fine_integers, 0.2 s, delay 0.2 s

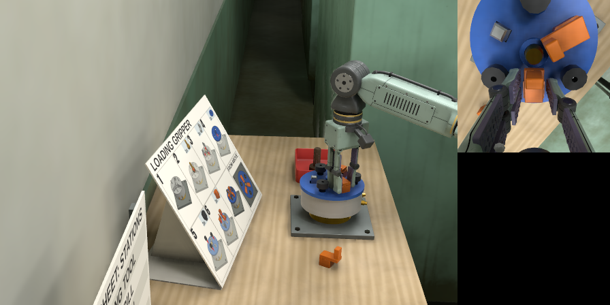R 563 308 980, 0 0 -100, -67 -74 0, 32. Base. Camera 289 1679 1656, 34 -85 -40, -93 -38 0
56337,30811,97986,29302,-11216,-28,3217,0,0,0

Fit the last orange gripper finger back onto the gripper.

56343,30812,99146,29305,-11217,-52,3219,9,0,-1
